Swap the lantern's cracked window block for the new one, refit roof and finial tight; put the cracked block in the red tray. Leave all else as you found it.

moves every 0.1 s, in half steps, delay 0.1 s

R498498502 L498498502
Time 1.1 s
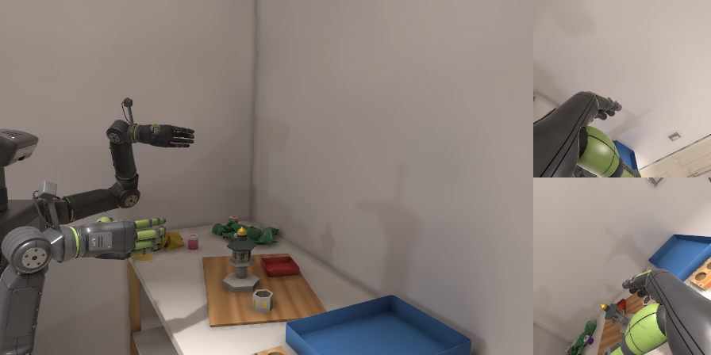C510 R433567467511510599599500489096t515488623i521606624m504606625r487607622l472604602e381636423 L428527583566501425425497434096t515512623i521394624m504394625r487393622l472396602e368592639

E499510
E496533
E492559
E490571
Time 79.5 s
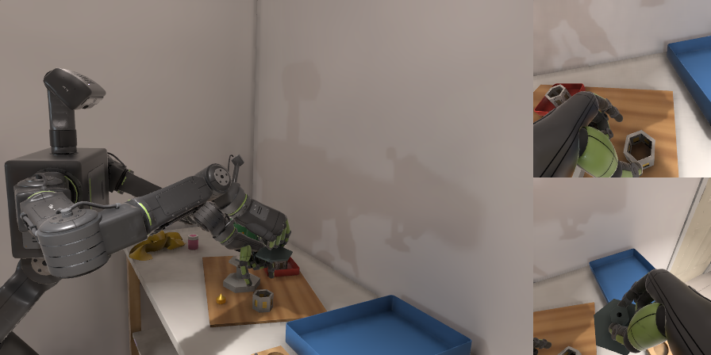C510 R509580483517583552596500471010t514530624i515566625m506545562r490543556l478542550e429556405 L501619519529590467425500434042t515492624i515414625m506456574r490460566l479461560e437591587

hold
L498504500
L501510496
L503520490502502500500
Rt503517494i503485496 L506528487
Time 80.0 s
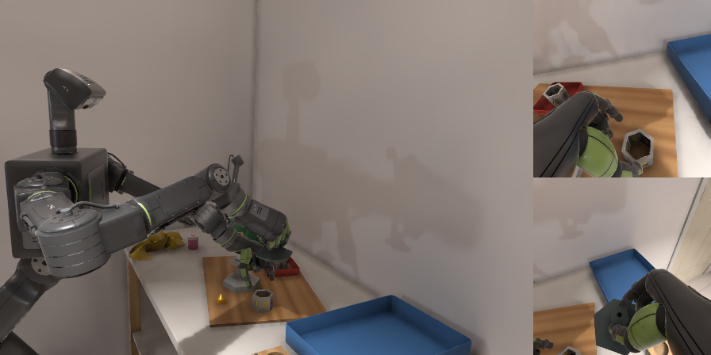C510 R509580483517583552596500471010t514530624i515566625m506545562r490543556l478542550e429556405 L501621518529590467425500434042t515492624i515414625m506456574r490460566l479461560e437592587

L506532489
L505530491t500494500i500506500e498506488
L503520496t500488500i500512500
L498510500t500488500i500512500
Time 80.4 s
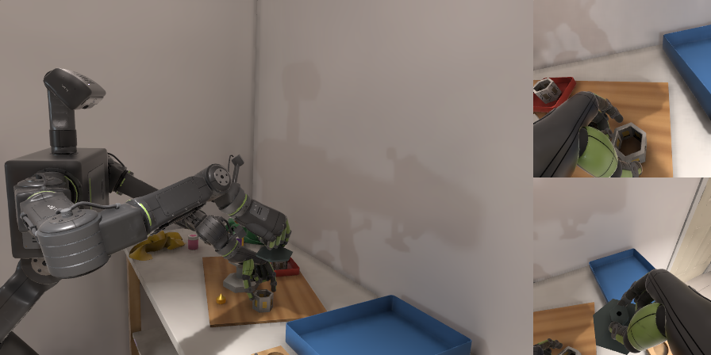C510 R509581483517584552596500470010t515531623i516567625m506545562r490543556l478542550e429556405 L503628515529590468425500434038t515489624i515417625m506456574r490460566l479461560e436594583

Ri502483495 Lt500495500i500510500
L498500502i500504499m500500499r500500499l500500499
Lt500490498i501512498m500500497r500500497l501500497
Lt501481496i502519496
R498496502 Lt501481496m500500497r500500497l501499497
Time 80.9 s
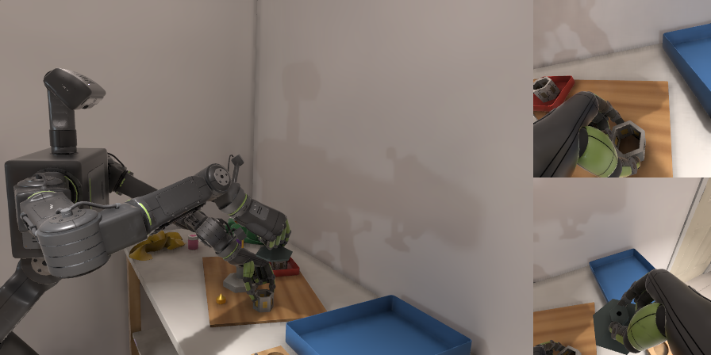C510 R509580483517583552596500471010t515531623i516567625m506545562r490543556l478542550e429556405 L503629515529590468425500434029t515484625i515424625m506456573r490460565l479461559e436594583

Lt501478496i502523495m500500497r500500497l501500497
Lm500500497r500500497l500500498
Lm500500497r500500497l500500498
Lm500500497r500500497l500500498
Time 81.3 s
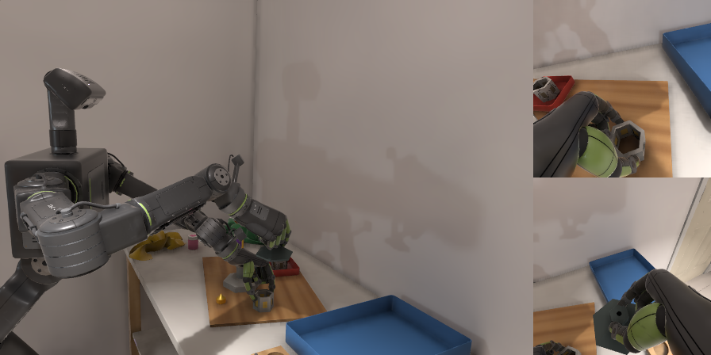C510 R509580483517583552596500471010t515531623i516567625m506545562r490543556l478542550e429556405 L503629515529590468425500434028t515483624i515424625m506456569r490460561l479461555e436594583

L498490502
L498478502m500500497r500499498l500499498
L500458502
L497442506
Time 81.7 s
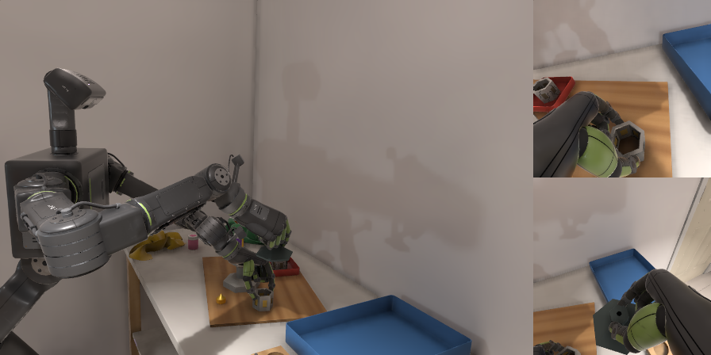C510 R509580483517583552596500471010t515531623i516567625m506545562r490543556l478542550e429556405 L503627515529590468424500434028t515484624i514425625m506456566r490460558l479460553e436593583

L494422513t501477495m500499498r499499499l500499499e515466510
L488412525500498500500e515460519
L484406536e512464526
L479408543500498500500r500498499e511460532
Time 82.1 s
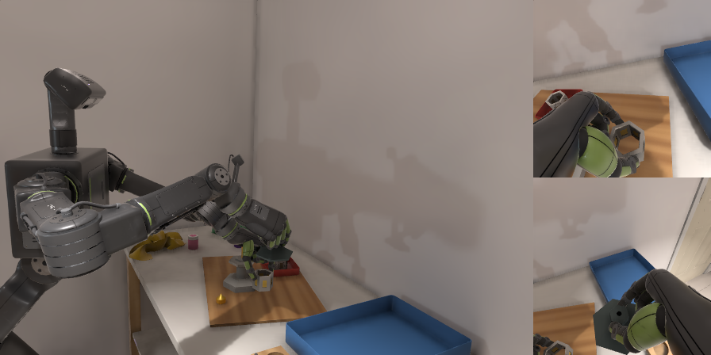C510 R509580483517583553596500471010t515531623i516567625m506545562r490543556l478542550e429555405 L502612518529590468425500434029t515483624i514424625m506455563r490459557l478459551e439587586

L477406547e513438545
L476408549498498500500e514412553
L475420555e507408558
L470434562500496502500e495436558
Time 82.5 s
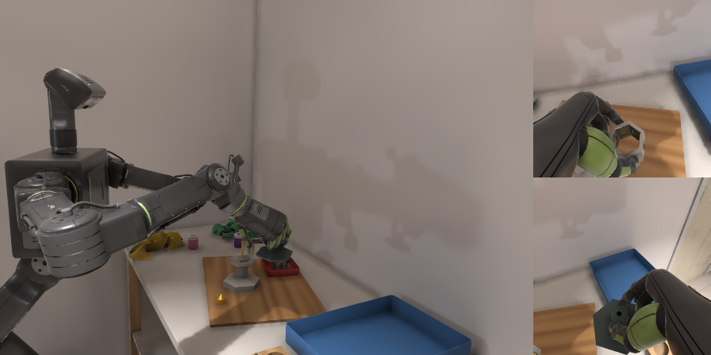C510 R509580483517583553596500471010t515531623i516567625m506545562r490543556l478542550e429556405 L497593527530590468426501433029t515483624i514424625m506455563r490457556l478459551e441574595

L465450570e484456566
L465466574e474448577
Re502504502 L467486570500498500500e470456574
L473498559500498500500e473482555
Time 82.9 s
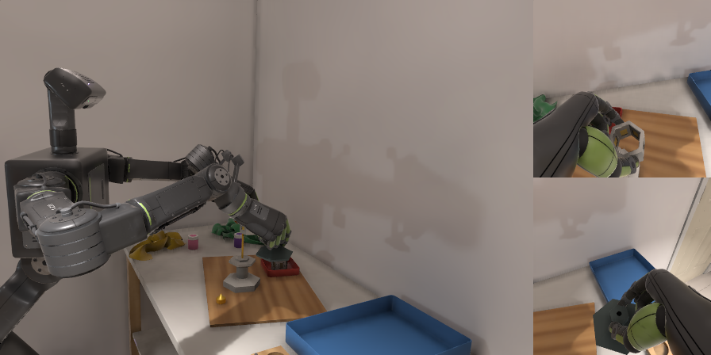C510 R509580483516584552596500471010t515531623i516567625m506545562r490543556l478542550e429555405 L490582541530590468427500432029t515483624i514424625m506455563r490457556l478459551e438562610

L480506537e483504532
Re502496500 L489500519e492500515
L495502507
hold
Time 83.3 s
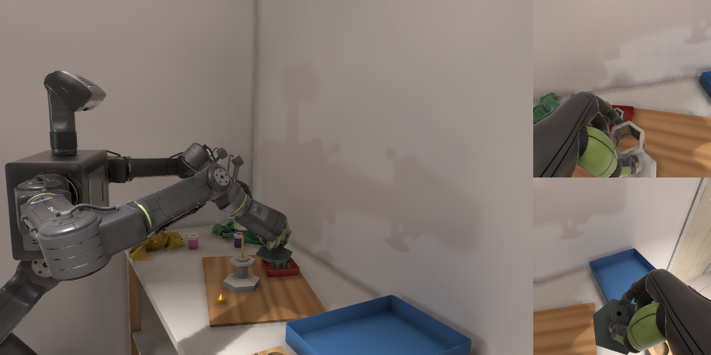C510 R509581483516584552596500471010t515531623i516567625m506545562r490543556l478542550e429556405 L486583550530590468427500431029t515483624i514424625m506455563r490457556l478459551e434560619

hold
hold
Rt503515495 L496508501t500478495
L496524501
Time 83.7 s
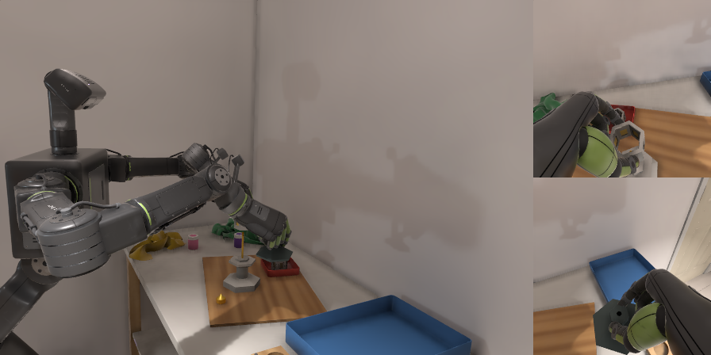C510 R509580483517584552596500471010t515531623i516567625m506545562r490543556l478542550e429556405 L486583550530590469427500431029t515483624i514424625m506455563r490457556l478459551e434559619

L496548501
L498564502
L498572502
L496568501e491534507
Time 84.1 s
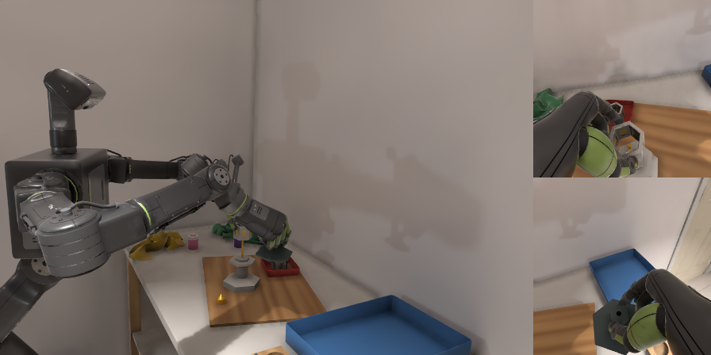C510 R509580483517583552596500471010t516531623i516567625m506545562r490543556l478542550e429556405 L486593550530590469427500431029t513483624i514424625m506455563r490457556l478459551e433565620

L495554503e493522503
L497540504
L498526502
L498516502
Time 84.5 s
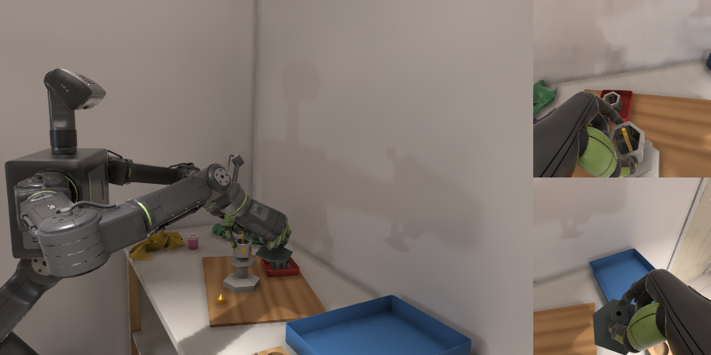C510 R509580483517584552596500471010t516531623i516567625m506545562r490543556l478542550e429556405 L486605550530590468427500431029t513483624i514424625m506455563r490457556l478459551e431571621

L498510502t503478496
L498506502
hold
hold
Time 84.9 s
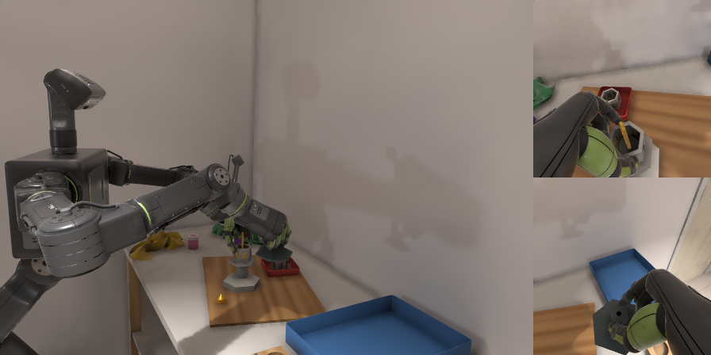C510 R509580483517583552596500470010t516531623i516567625m506545562r490543556l478542550e429555405 L486608550530590468427500431029t514484624i514425625m506455563r490457556l478459551e431573621

R494496513 Lt501483497i503517497
R490496525 Lt500494499i501506499
R483498546 L498496502t500501500i500499500
R478498565 L495496503t500503500i499497500
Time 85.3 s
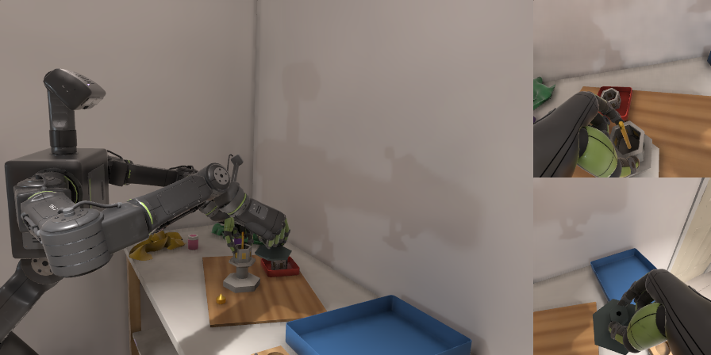C510 R508580485517583553596500471010t516531623i516567625m506545562r490543556l478542550e430555406 L486608550530590468427500431029t514484624i515424625m506455563r490457556l478459551e431573621

R471498583 L490496511t500505500i499495500
R468498592 L483496520t501511500i500487500m500501505r500502503l500500503
R467498596500500502500 L471498532t501509500i501490500m500501506r500502506l500501503
R467498596 L459502540t501505500m500500506r500500505l501502506
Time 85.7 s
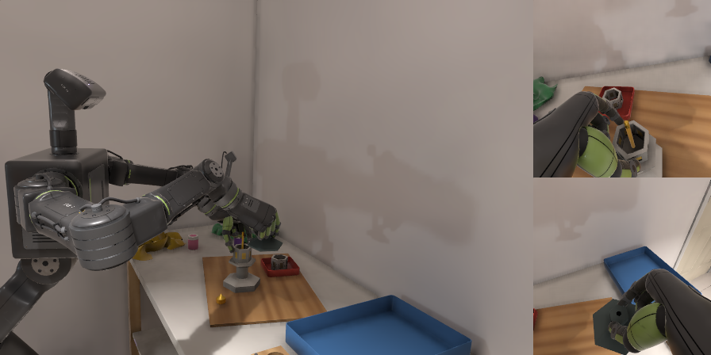C510 R503581502517583553596499470010t516531623i516567625m506545562r490543556l478542550e439555414 L485608552530590468427500431039t514490624i514417625m506455564r490458557l478459552e429573623

R467498596 L459510540495500495500m500500506r500500502
R467498596 L466522535491500491500t500499500m500501505r500500502l500500503
R469498594498502500500 L476540525486500488500r500500502l500500502e451524541
R470498593 L486550514482500483500m500500502r500500502
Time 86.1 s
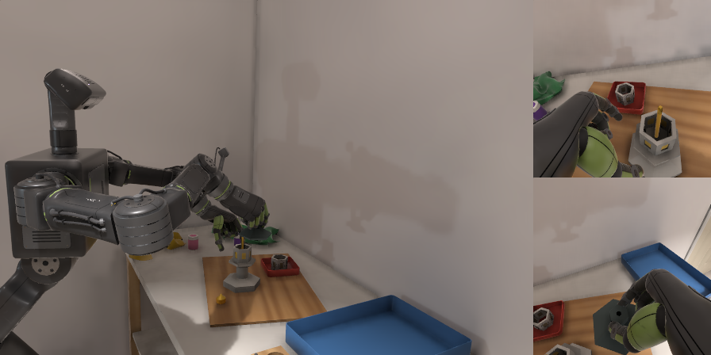C510 R496581523517583553595500470010t516531623i516567625m506545562r490543556l478542550e450554429 L477611560533588465427500431046t515495624i515411625m506456572r490459562l479460557e421576632

R468500590 L493552505480502483500r500500502
R471502585 L496548501482502483500l501500501
R475506569 L496534499488500488500r500500502
R480510552t501515495i502482494 L496520497493500493500r500501501
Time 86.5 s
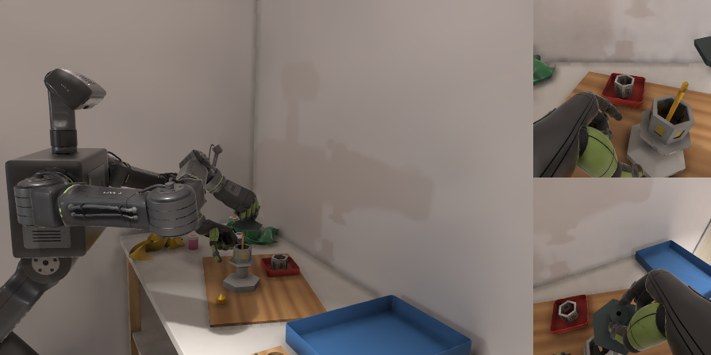C510 R490581542517584552595499469010t516531623i516567625m506545562r490543556l478542550e458553448 L476621561543578454427500432046t515495624i515411625m506456574r490459564l479461559e411583638

R488510528502500500500 L498506498497500495500r500501501
R494508511 L498500498
hold
R498500498500500500500 L498498498
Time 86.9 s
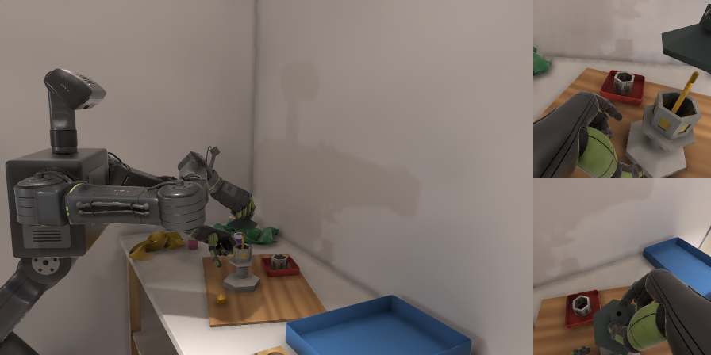C510 R487584550518583552595499469010t516531623i515566625m506545562r490543556l478542550e460554456 L476624561546574451427500432046t515495624i515411625m506456574r490460566l479461559e408586638

hold
hold
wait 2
R497496495
R499496494 L501498496
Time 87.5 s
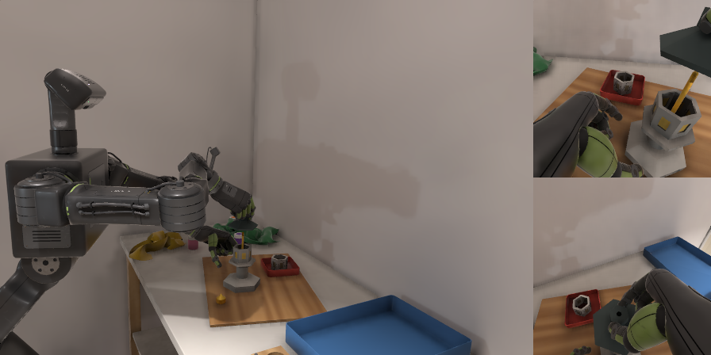C510 R487584550517584552595499469010t516531623i515566625m506545562r490543556l478542550e460554456 L476624561546574451427500432046t515495624i515411625m506456574r490460566l479461559e408586638

hold
hold
hold
R496498497
R496502497498500498500
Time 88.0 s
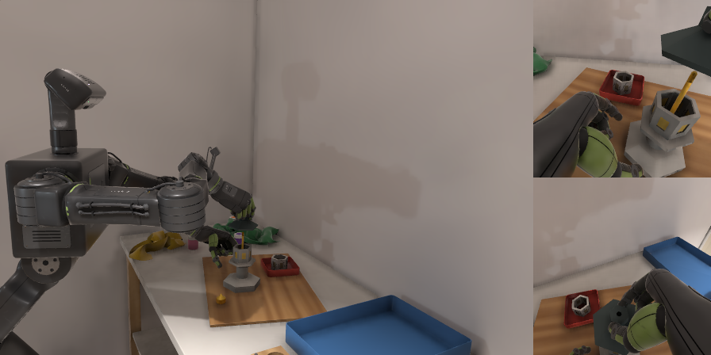C510 R487584550517584552595499469010t516531623i515566625m506545562r490543556l478542550e460554456 L476624561546574451427500432046t515495624i515411625m506456574r490460566l479461559e409586638

R496506497
R494508499498498498500
R496508497498498498500
R498506498
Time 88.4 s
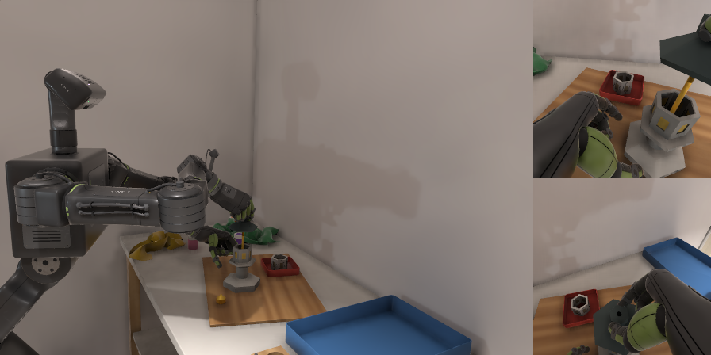C510 R487586550518584551595498470010t516531623i515566625m506545562r490543556l478542550e460555456 L476624561546574451427500432046t515495624i515411625m506456574r490460566l479461559e409586638

R498508498
R496508497
R496508497
R498508498
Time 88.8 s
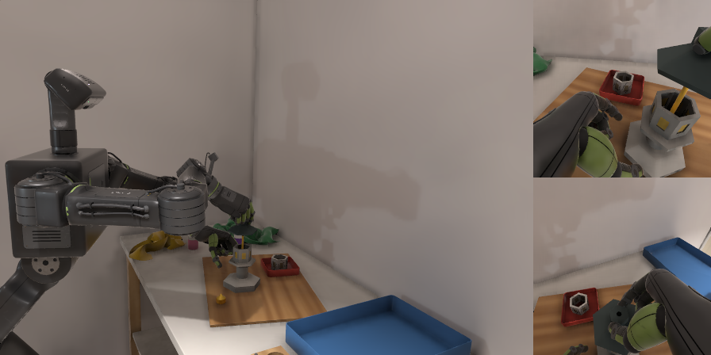C510 R487588550519584551595497470010t516531623i515566625m506545562r490543556l478542550e460556456 L476624561546574451427500432046t515495624i515411625m506456574r490460566l479461559e409586638

R498510500
R498508498
R498508498t500515496
R498508498
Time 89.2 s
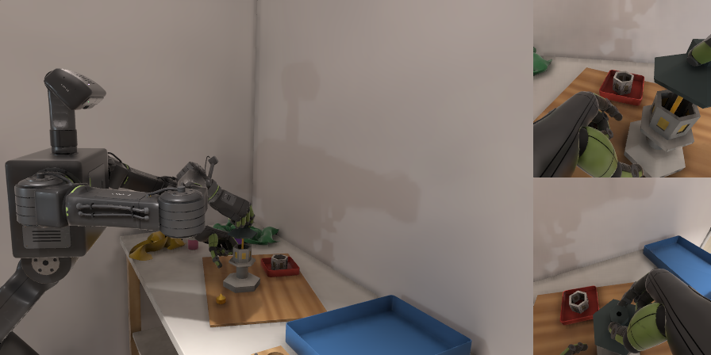C510 R487590550518584551595497470010t516531623i515566625m506545562r490543556l478542550e460557456 L476624561546574451427500432046t515495624i515411625m506456574r490460566l479461559e409586638

R496508497
R496508497
R498508498t502516495i502484495
R498508498
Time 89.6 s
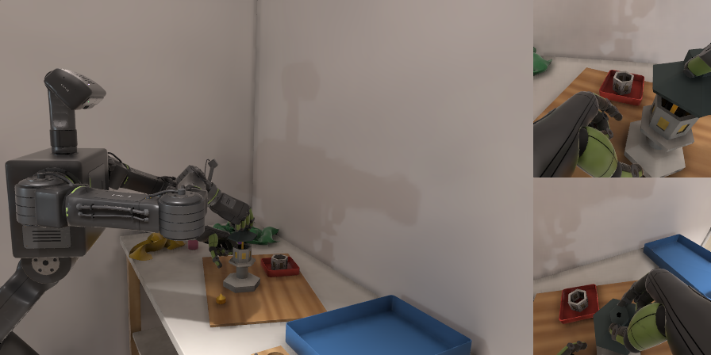C510 R487593550519584551595497470010t514530624i516566625m506545562r490543556l478542550e460558455 L476624561546574451427500432046t515495624i515411625m506456574r490460566l479461559e409586638

R498508498
R498510500
R498510500
R498508498
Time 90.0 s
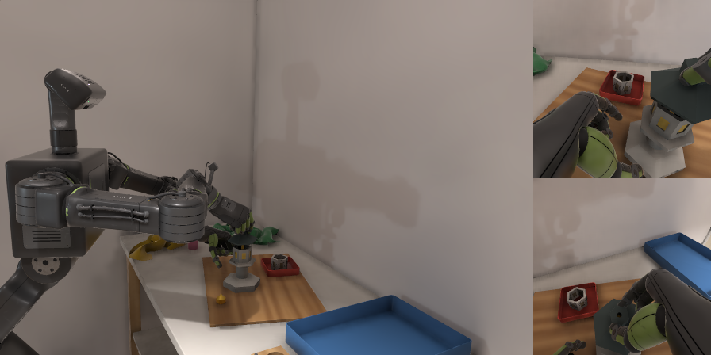C510 R487595550518584551595497470010t514530624i515566625m506545562r490543556l478542550e460560456 L476624561546574451427500432046t515495624i515411625m506456574r490460566l479461559e409586638

R496506497
R496508497
R498510498
R498510498
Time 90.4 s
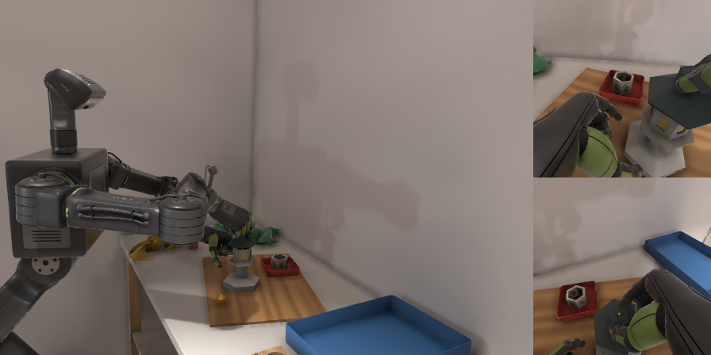C510 R487598550519584551595497470010t514530624i515566625m506545562r490543556l478542550e460561455 L476624561546574451427500432046t515495624i515411625m506456574r490460566l479461559e409586638

R498508498
R498506498
R498504498
hold
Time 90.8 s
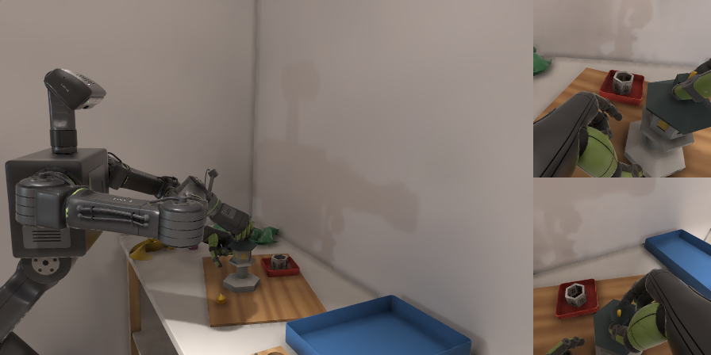C510 R487600550519584551595497470010t515530624i515566625m506545562r490543556l478542550e460562455 L476624561546574451427500432046t515495624i515411625m506456574r490460566l479461559e409586638

R498496498
hold
R498498500
hold
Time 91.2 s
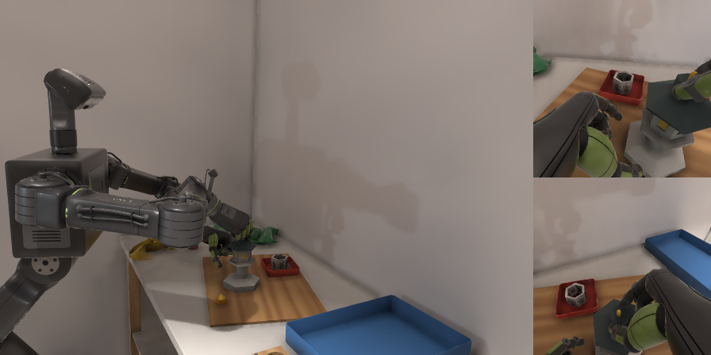C510 R487600549518584551595497470010t515530624i515566625m506545562r490543556l478542550e460562455 L476624561546574451427500432046t515495624i515411625m506456574r490460566l479461559e409586638

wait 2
Rt501509498i502491498
R498496500t500501500i500499500
Rt500498500i500502500
R498494498t500496500i500504500
R497486495t500489500i500509500m500499502r500499502l500499501
R495478491t500489500i500509500m500498507r500498504l500499503
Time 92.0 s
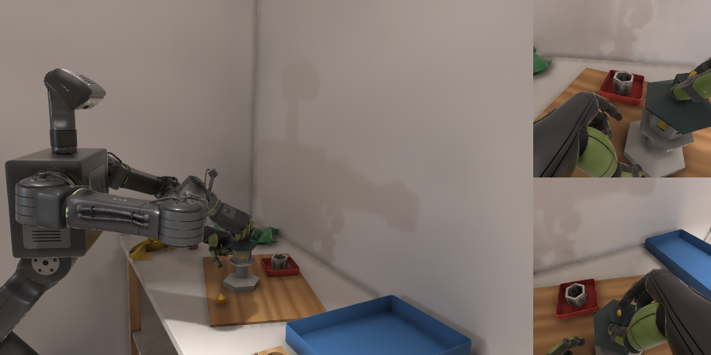C510 R487599550518584551595497470014t515528624i515569625m506545562r490543556l478542550e460562455 L476624561546574451427500432046t515495624i515411625m506456574r490460566l479461559e409586638

R494466485i500505500m500498507r500499503l501498506
R493456481t500497500m500499507r500499506l500499504
R493460483m500500505
R494472489m500501504r500500504l500500502
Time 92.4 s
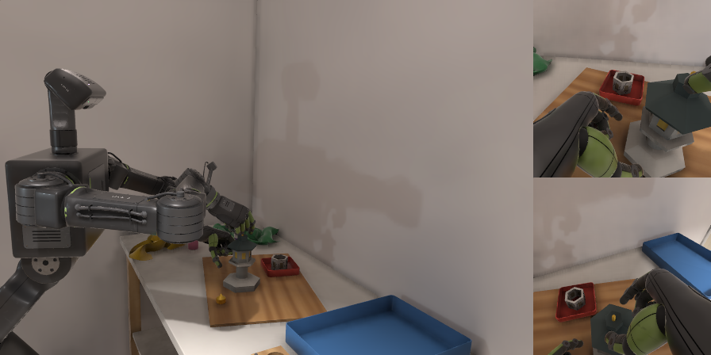C510 R486593547519584551595497470027t515518624i515577625m506543570r490541561l478540556e459558453 L476624561546574451427500432046t515495624i515411625m506456574r490460566l479461559e409586638

R497484495r500500502
Rr500500502
Rl501500502
hold
hold
